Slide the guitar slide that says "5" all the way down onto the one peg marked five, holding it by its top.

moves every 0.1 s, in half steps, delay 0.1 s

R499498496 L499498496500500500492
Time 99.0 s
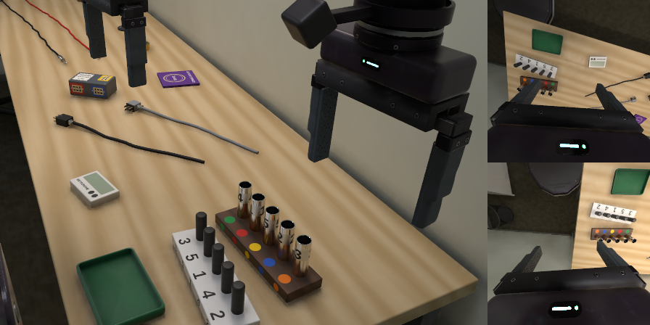C532 R529560337500600500441500580110e520466257 L461559400500600500441500581110e400475356

L507502496500504500500
L519508494500510500484
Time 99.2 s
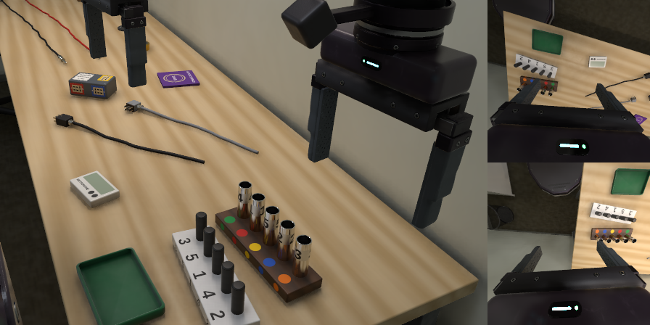C532 R529560337500600500441500580110e520466257 L462560400500600500442500581107e401475356

L537516492500520500500
R501500497 L553526489500532500492
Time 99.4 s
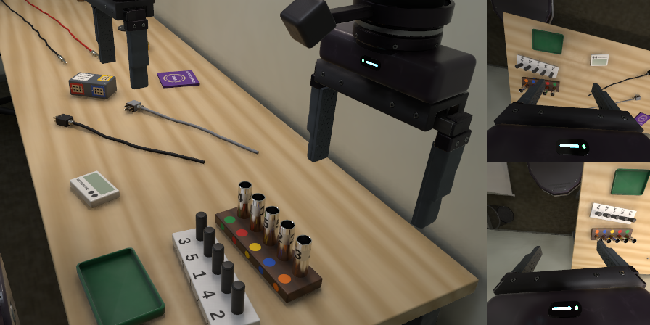C532 R529560337500600500441500580110e520466257 L465561400500600500448500585094e403475358

L563534488500538500500e545510536
L566536489502538499492e544520544
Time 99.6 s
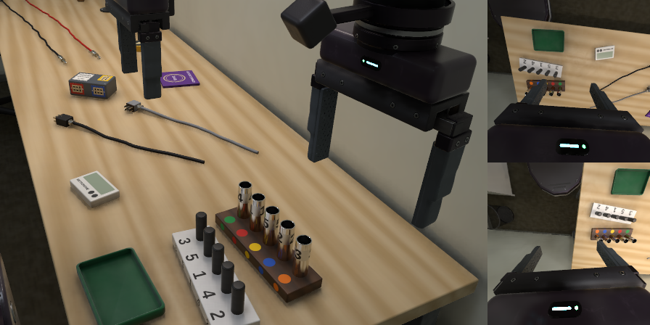C532 R529560337500600500441500580110e520466257 L470564399499600500457500590086e406475359

L564538490501538497500e547522541
L561538488499538498492e551522540
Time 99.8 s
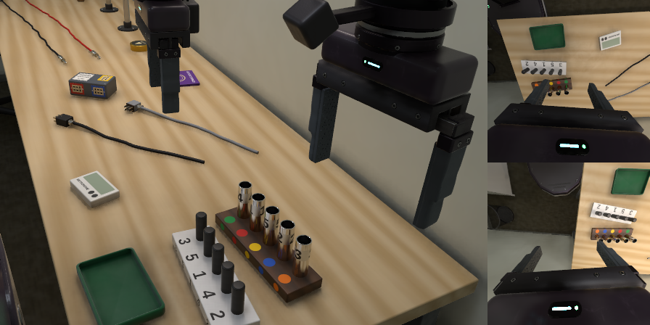C532 R529560337500600500441500580110e520466257 L480570398500600500474500597078e413478366

L559540487500538500500e556522536
L559542489502538499492e557524534
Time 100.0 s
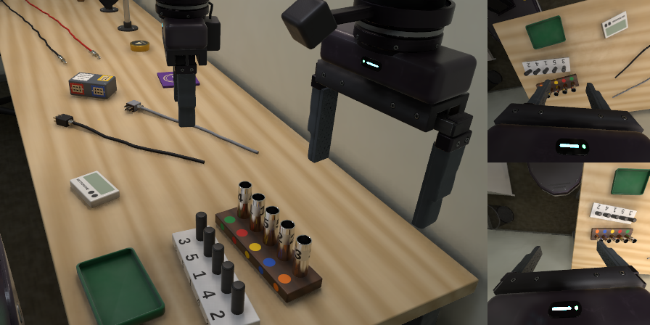C532 R529560337500600500441500580110e520466257 L485573397500600500485500599070e416479368

L559542489501538497500e557524527
L559542489499538498492e559526527
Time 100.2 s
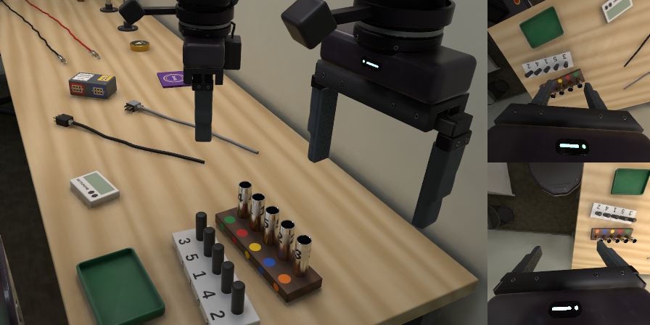C532 R529560337500600500441500580110e520466257 L493580396500600500504500600062e425483373

L558546489500538500500e560534529
L556548490502538499492e559536525
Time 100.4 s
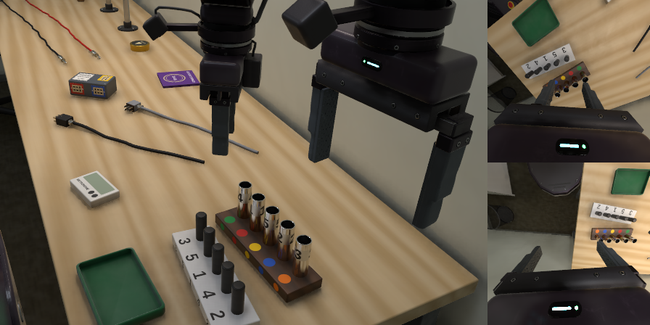C532 R529560337500600500441500580110e520465257 L500585395499600500518500598054e432486376

L553550489499538498500e559536519
L551550489499536498500e557536515
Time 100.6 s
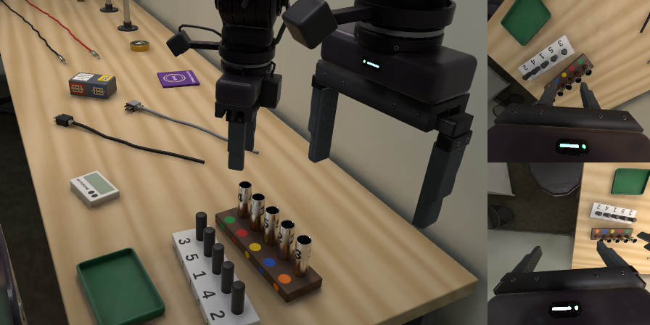C532 R529560337500600500441500580110e520465257 L506591394499600500533501595046e438490378

L545548489502534499500e556530509
L535544491502530499500
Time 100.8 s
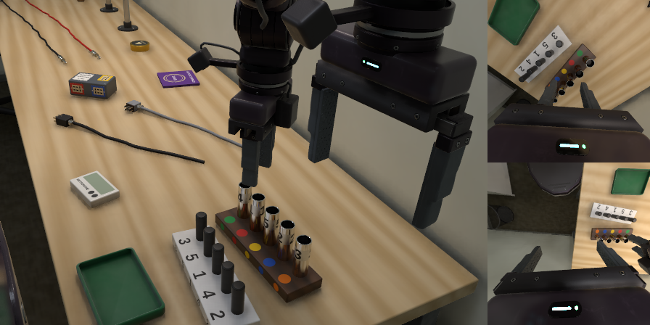C532 R529560337500600500441500580110e520466257 L511596393499600500545500589046e444493379

L523532494499520498500
L514520498499510498500
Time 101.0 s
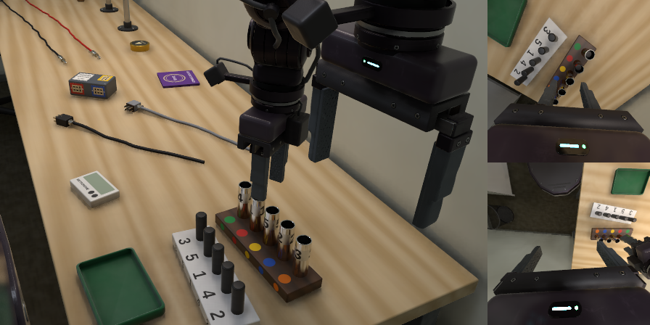C532 R529560337500600500441500580110e520465257 L514600392500600500552500585046e448495379

L505510496
L501504497
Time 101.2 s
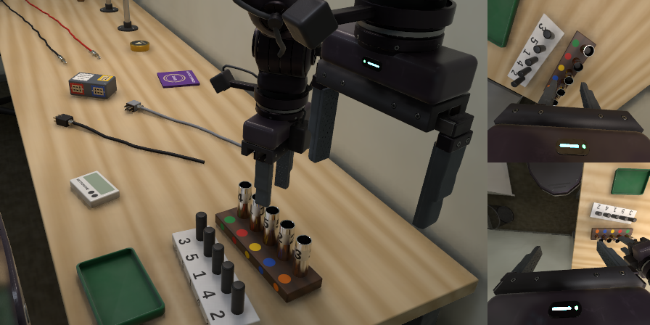C532 R529560337500600500441500580110e520465257 L515602392500600500554500584046e449496379

L501500497502500499500
hold
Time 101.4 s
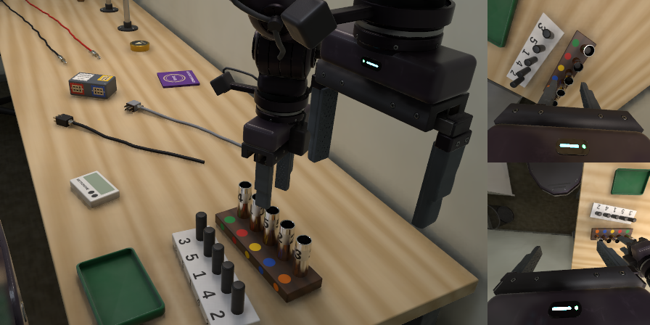C532 R529560337500600500441500580110e520465257 L515602392500600500554500584046e449496379

hold
hold
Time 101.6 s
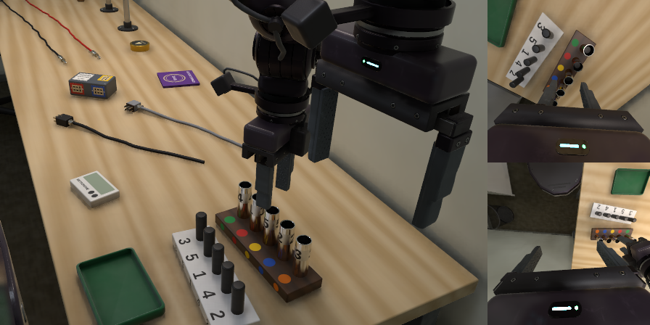C532 R529560337500600500441500580110e520465257 L515602392500600500554500584046e449496379

hold
hold
L498496494
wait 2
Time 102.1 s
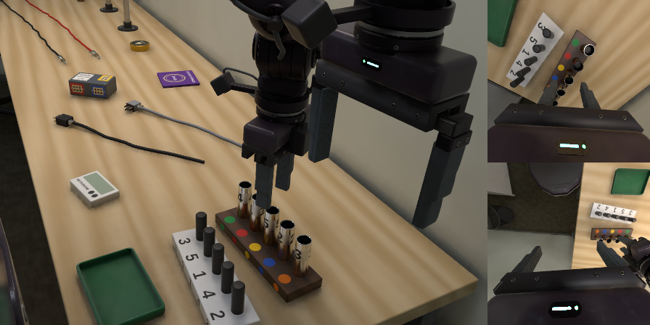C532 R529560337500600500441500580110e520465257 L515602392500600500554500584046e449496379

hold
L499504498
L499512496
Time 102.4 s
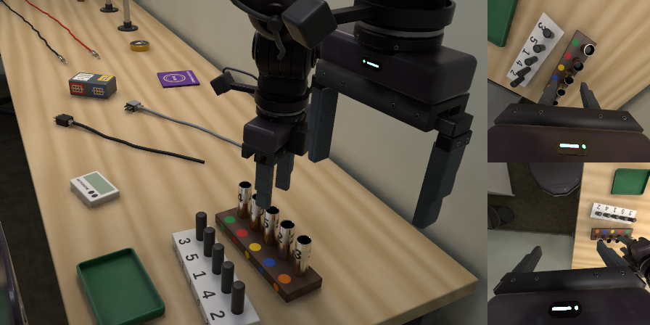C532 R529560337500600500441500580110e520465257 L515602392500600500554500584046e449496379

L499522496
L501528497
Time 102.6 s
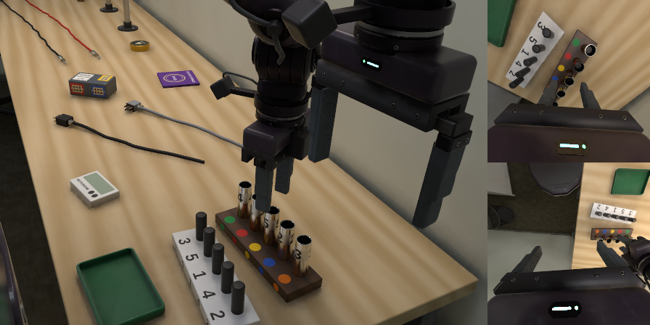C532 R529560337500600500441500580110e520465257 L515605392500600500554500584046e450497379

L499530498
L499530498500500500460
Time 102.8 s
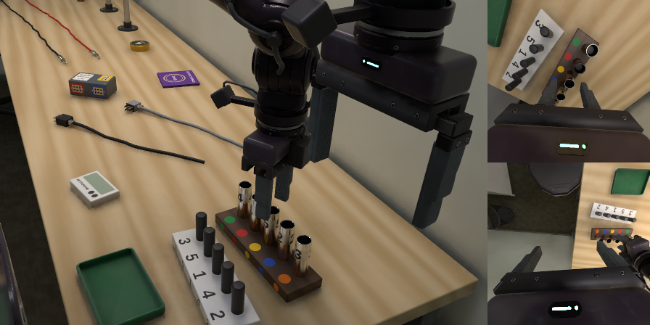C532 R529560337500600500441500580110e520465257 L515608392500600500554500584046e451499380

L499524498500500500460
L499516498500500500460
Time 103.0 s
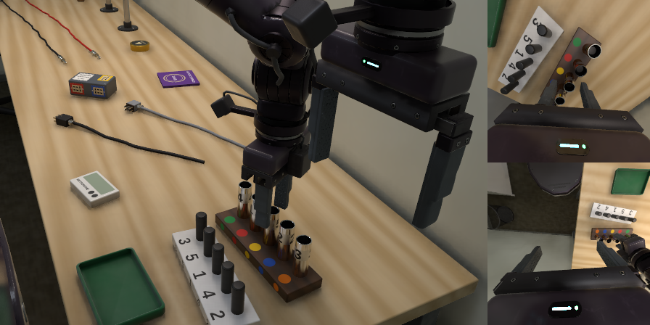C532 R529560337500600500441500580110e520465257 L515611392500600500554500584046e452500380

hold
L499500496
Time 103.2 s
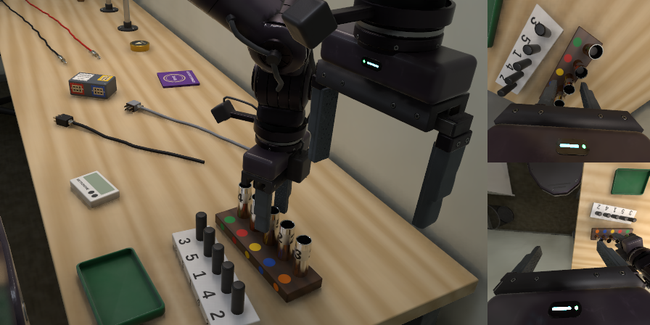C532 R529560337500600500441500580110e520465257 L515613392500600500554500584034e453501380

L499498496500500500467
hold
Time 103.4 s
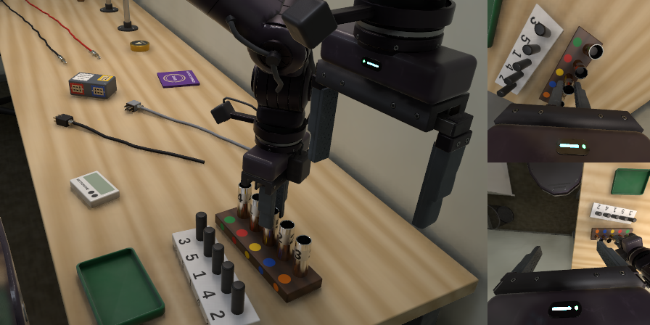C532 R529560337500600500441500580110e520465257 L515613392500600500554500584021e453501380

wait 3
L499492496
L499484496
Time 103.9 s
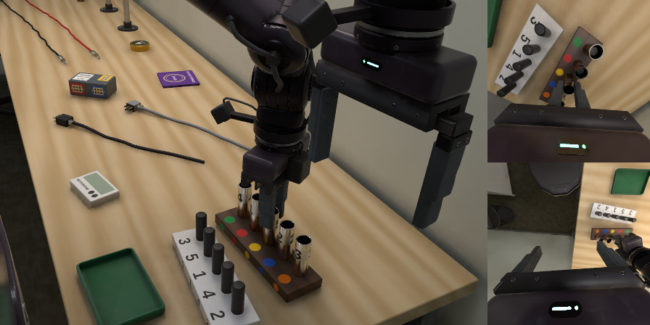C532 R529560337500600500441500580110e520465257 L515613392500600500554500584021e452501380

L499474496
L499466496
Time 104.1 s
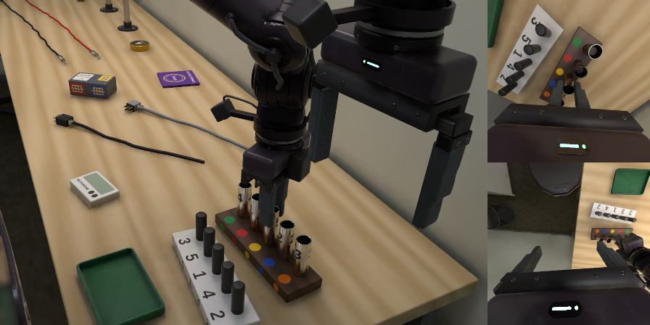C532 R529560337500600500441500580110e520465257 L515611392500600500554500584021e452499380

L499458496
L499452496
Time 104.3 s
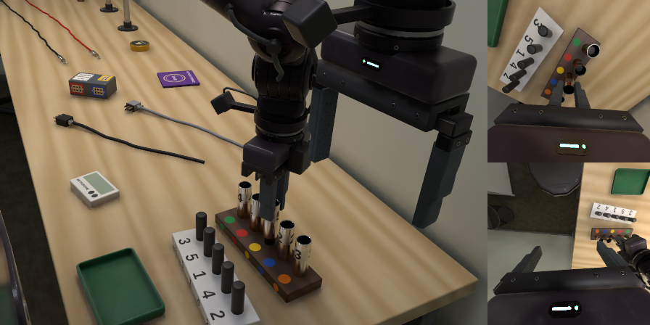C532 R529560337500600500441500580110e520465257 L515607392500600500554500584021e450497379

L499448498
L497448497
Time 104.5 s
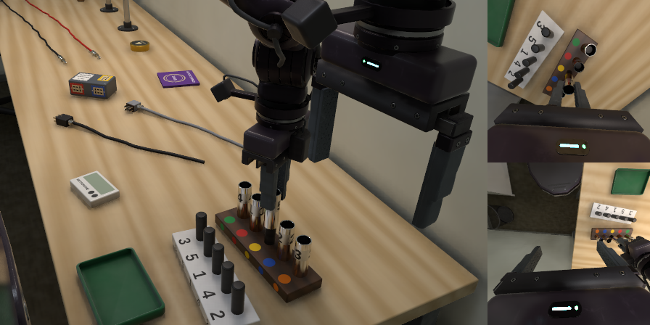C532 R529560337500600500441500580110e520465257 L515602392500600500554500584021e449495379

L482450491
L463456485
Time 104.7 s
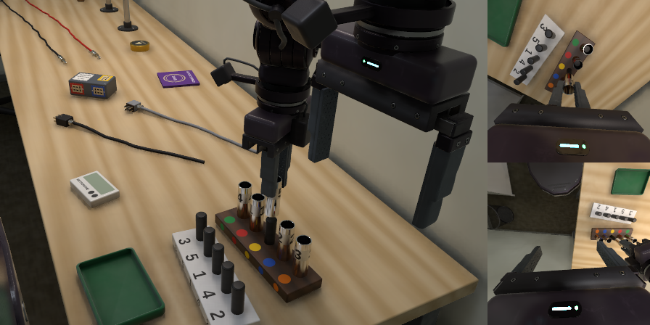C532 R529560337500600500441500580110e520465257 L514596392500600500554500584021e446492378

L441472480
L424488474
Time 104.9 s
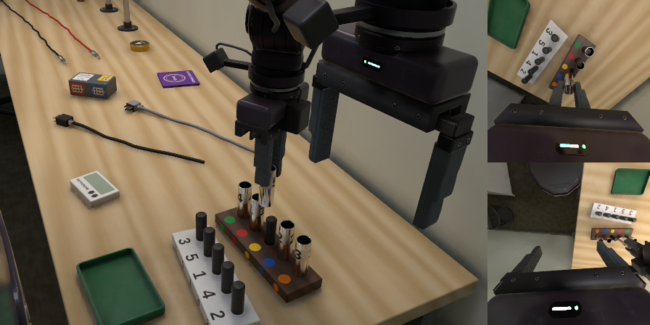C532 R529560337500600500441500580110e520465257 L510592390500600500554500584021e439490378

L425502472
L439514476
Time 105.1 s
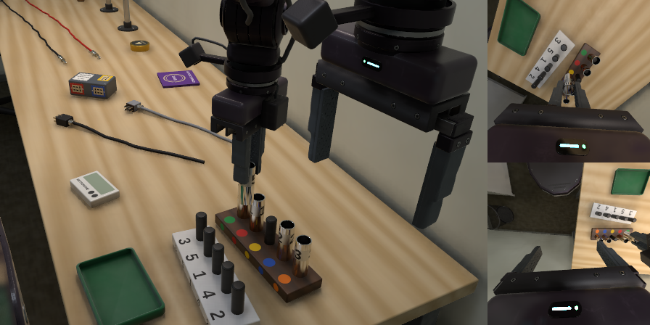C532 R529560337500600500441500580110e520466257 L501591387500600500554500584021e430491379

L459518484
L475518489
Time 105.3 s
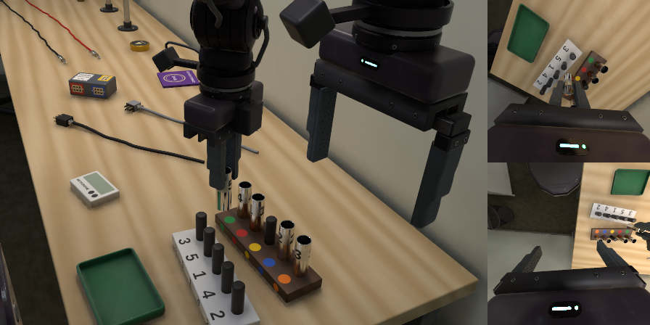C532 R529560337500600500441500580110e520466257 L495594385500600500554500584021e426492379

L487514494
L494510496
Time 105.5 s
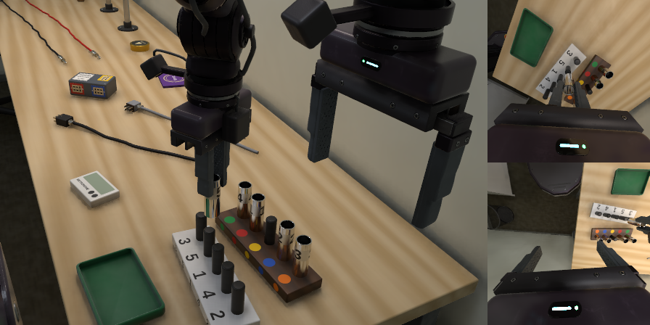C532 R529560337500600500441500580110e520466257 L493596385500600500554500584021e425493379

L499504496
L499500496
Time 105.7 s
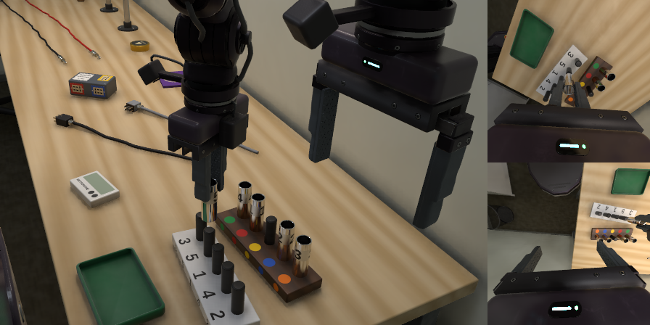C532 R529560337500600500441500580110e520466257 L492597384500600500554500584021e426493380

L499498498
hold
hold
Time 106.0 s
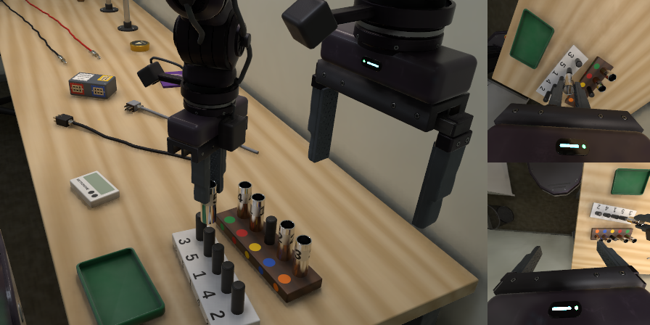C532 R529560337500600500441500580110e520466257 L492597385500600500554500584021e425493380

hold
L501506497
L501514497
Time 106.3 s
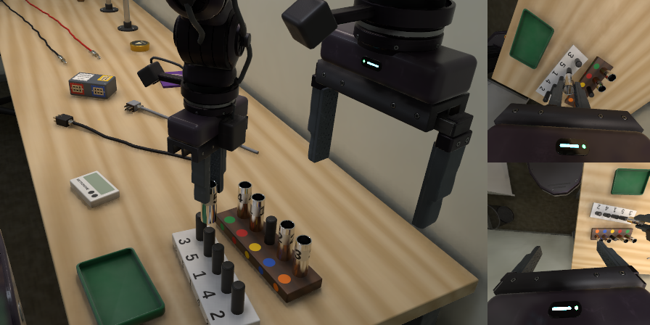C532 R529560337500600500441500580110e520466257 L492597385500600500554500584021e426493380

L501518497
L499520498
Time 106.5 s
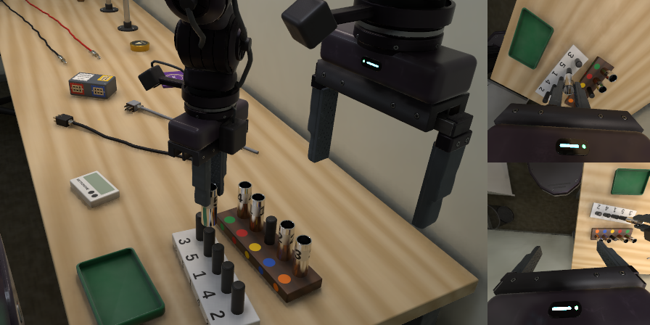C532 R529560337500600500441500580110e520466257 L493599384500600500554500584021e427494380

L499520498
L499522498
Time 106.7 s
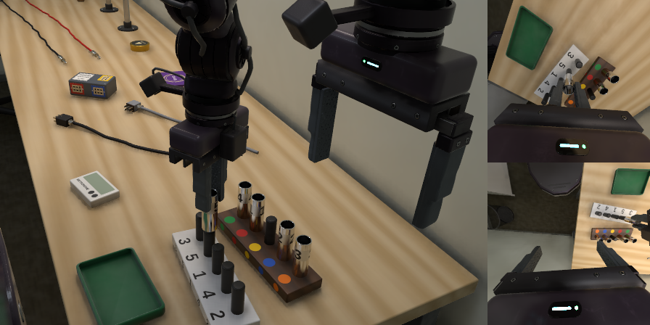C532 R529560337500600500441500580110e520466257 L493602385500600500554500584021e428495381

L499528498
L499532498
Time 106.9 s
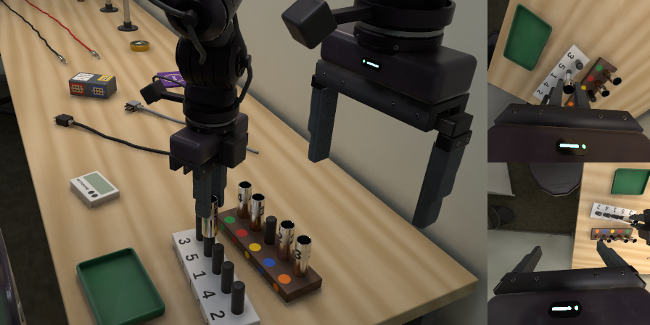C532 R529560337500600500441500580110e520466257 L493604385500600500554500584021e429496381

L499534496
L499530496
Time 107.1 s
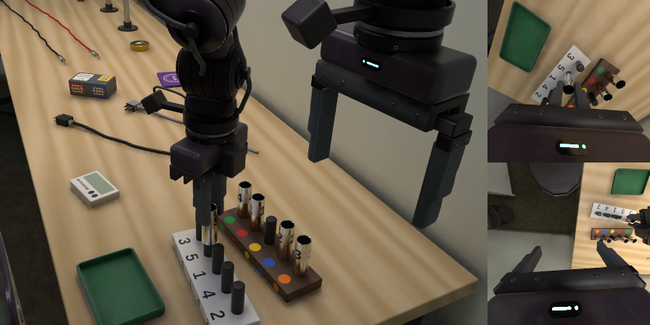C532 R529560337500600500441500580110e520466257 L493608385500600500554500584021e431498382

L499520498
L499510498
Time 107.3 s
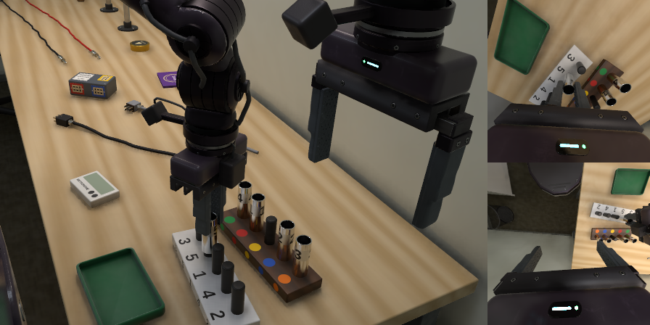C532 R529560337500600500441500580110e520465257 L493612385500600500554501584021e432499383

L499504496
hold
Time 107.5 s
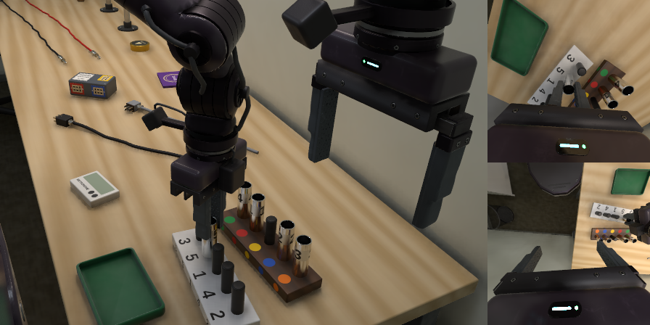C532 R529560337500600500441500580110e520465257 L493613385500600500554500584021e432499383

hold
L499500498500500500525
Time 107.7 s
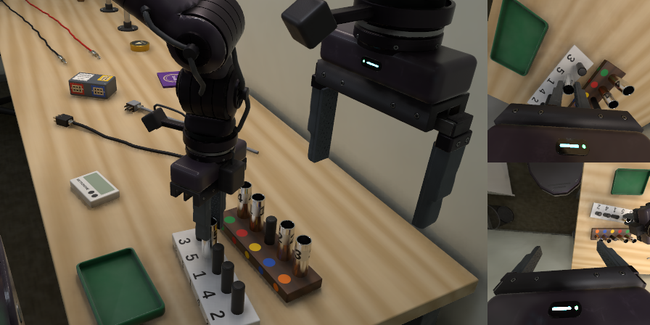C532 R529560337500600500441500580110e520465257 L493613385500600500554500584021e432499383

hold
hold
hold
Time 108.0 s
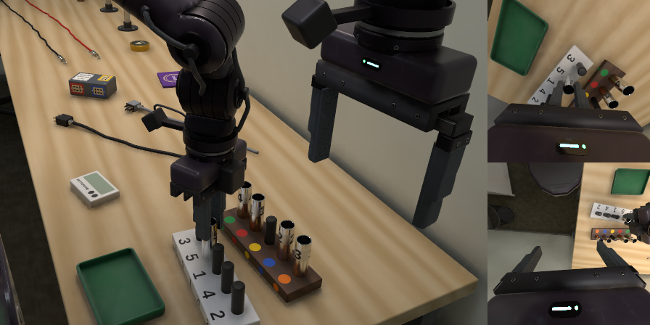C532 R529560337500600500441500580110e520466257 L493613385500600500554500584021e432499383

hold
hold
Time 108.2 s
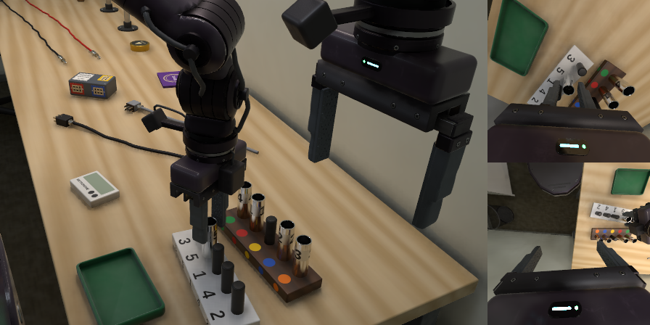C532 R529560337500600500441500580110e520466257 L493613385500600500554500584046e432499383

L499496498
L499484496
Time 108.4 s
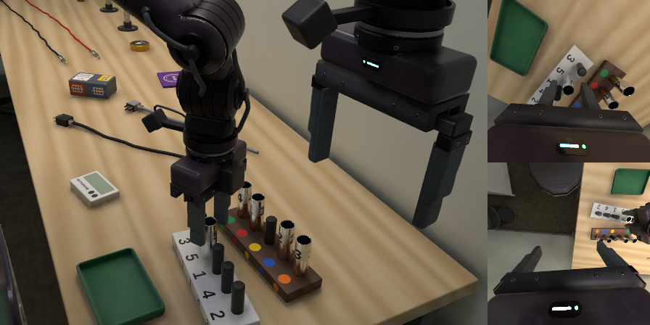C532 R529560337500600500441500580110e520466257 L493613385500600500554500584046e432499383

L499470496
L499446498
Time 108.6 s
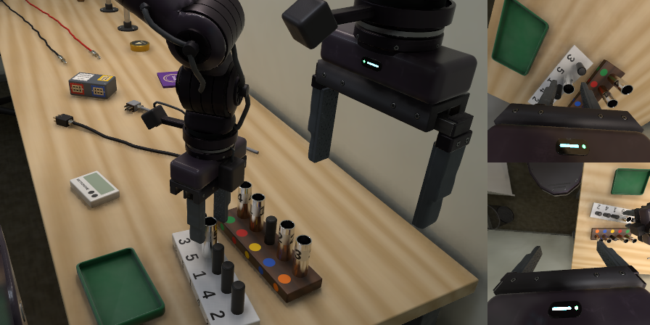C532 R529560337500600500441500580110e520465257 L493610385500600500554500584046e431498382

L499424498e475476487
L499414496e474476485
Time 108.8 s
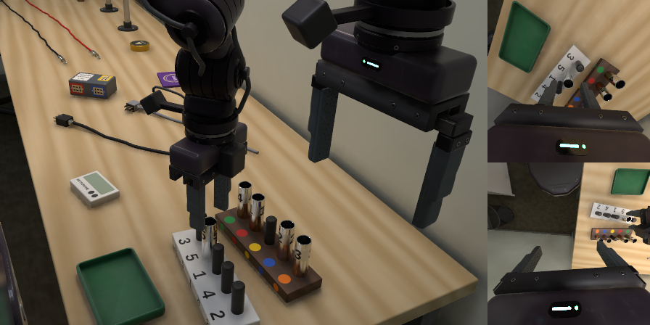C532 R529560337500600500441500580110e520466257 L493602385500600500554500584046e427495381

L499418496e480476485
L501440497
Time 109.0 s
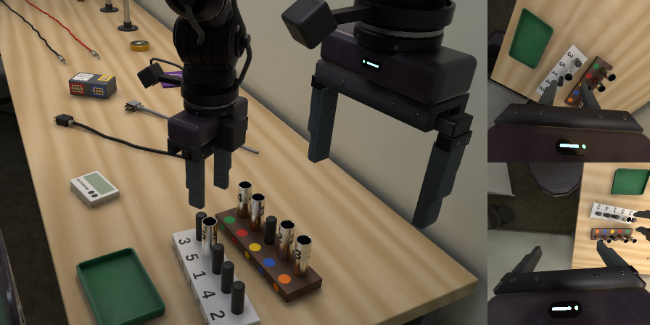C532 R529560337500600500441500580110e520465257 L492593385500600500554500584046e424492379

L501464497
L499482498
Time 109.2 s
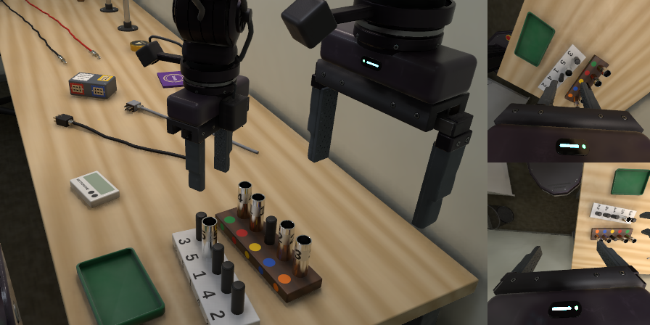C532 R529560337500600500441500580110e520465257 L493589384500600500554500584046e423491378

hold
hold
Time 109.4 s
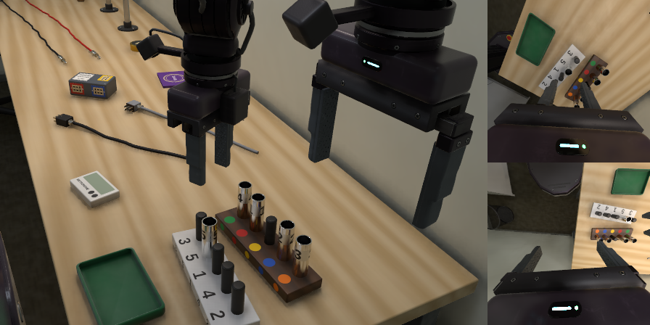C532 R529560337500600500441500580110e520466257 L493588385500600500554500584046e423491378

hold
hold
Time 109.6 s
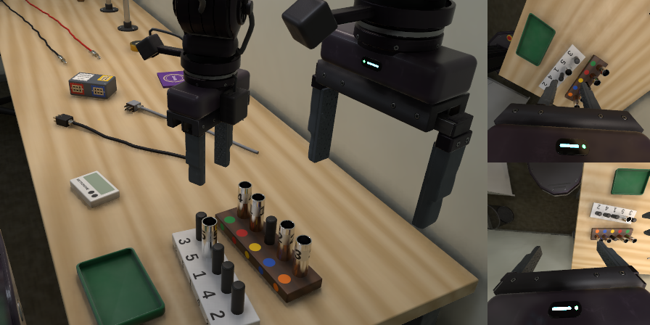C532 R529560337500600500441500580110e520465257 L492588385500600500554500584046e423491378

hold
hold
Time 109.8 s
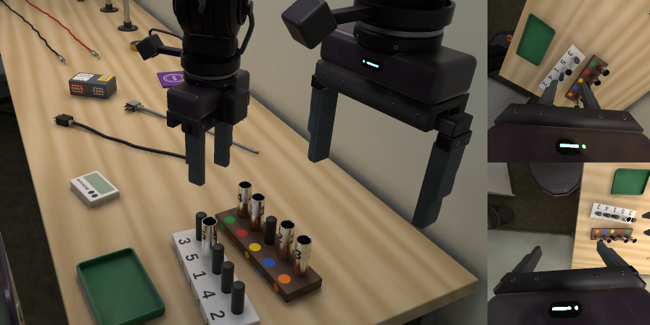C532 R529560337500600500441500580110e520465257 L492588385500600500554500584046e423491378

hold
hold
